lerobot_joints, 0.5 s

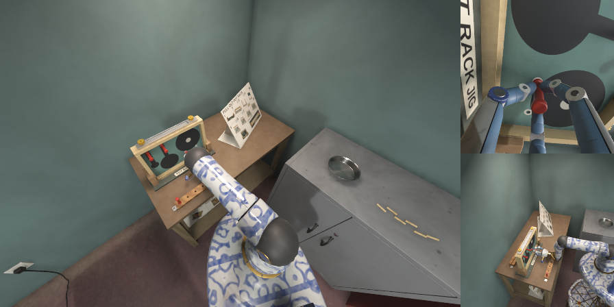R joints -32 81 -12 99 2 -92 26, 638 255 92, 88 47 5, 8 -25 96, 7, tips 0 -10 146, 11 7 146, -10 6 146. Torso joints 576. Base. Camera 14 134 834, 61 -14 -78, -22 -97 0
{"j1.pos": -31.8, "j2.pos": 80.7, "j3.pos": -11.5, "j4.pos": 98.9, "j5.pos": 2.5, "j6.pos": -92.1, "j7.pos": 26.4, "grip.pos": 5, "thumb_x.pos": 0.0, "thumb_y.pos": -10.1, "thumb_z.pos": 145.8, "index_x.pos": 10.6, "index_y.pos": 6.7, "index_z.pos": 146.2, "middle_x.pos": -10.4, "middle_y.pos": 6.1, "middle_z.pos": 145.9, "t1.pos": 576.2, "forward.pos": 0.0, "left.pos": 0.0, "turn_left.pos": 0.0}

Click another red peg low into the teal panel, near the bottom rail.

{"j1.pos": -31.7, "j2.pos": 80.5, "j3.pos": -11.8, "j4.pos": 97.2, "j5.pos": 1.7, "j6.pos": -89.7, "j7.pos": 26.7, "grip.pos": 15, "thumb_x.pos": 0.0, "thumb_y.pos": 13.1, "thumb_z.pos": 130.7, "index_x.pos": -18.6, "index_y.pos": -11.1, "index_z.pos": 122.1, "middle_x.pos": 18.5, "middle_y.pos": -10.5, "middle_z.pos": 122.0, "t1.pos": 576.1, "forward.pos": 0.2, "left.pos": 0.1, "turn_left.pos": 0.0}
